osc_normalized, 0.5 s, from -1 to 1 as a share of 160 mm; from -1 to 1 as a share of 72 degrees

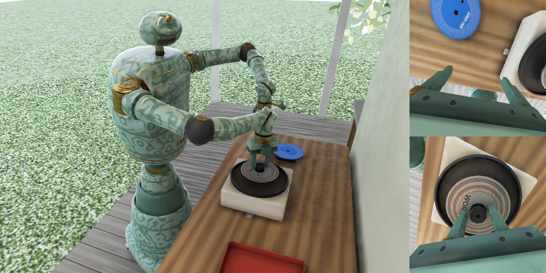R 528 -65 152, 0 1 -100, 81 59 0, 48. L 477 181 174, 0 0 -100, 0 -100 0, 110. Base. Camera 682 -1038 837, -33 80 -50, 93 37 0

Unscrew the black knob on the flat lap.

[-0.001, -0.001, -0.002, 0.000, 0.000, 0.078, 1.00, 0.000, 0.000, 0.000, 0.000, 0.000, 0.000, -1.00, 0.000, 0.000, 0.000]
